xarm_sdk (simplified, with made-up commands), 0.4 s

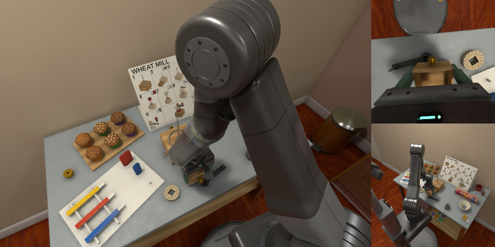R 389 131 51, -9 -1 -100, -8 100 0, 90. Base. Camera 115 281 764, 58 -22 -79, -38 -93 -1
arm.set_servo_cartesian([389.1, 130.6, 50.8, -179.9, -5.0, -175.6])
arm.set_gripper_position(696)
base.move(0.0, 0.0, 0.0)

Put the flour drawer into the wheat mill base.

arm.set_servo_cartesian([396.8, 132.2, 50.6, -179.9, -4.9, -175.5])
arm.set_gripper_position(620)
base.move(-0.2, 0.1, 0.0)
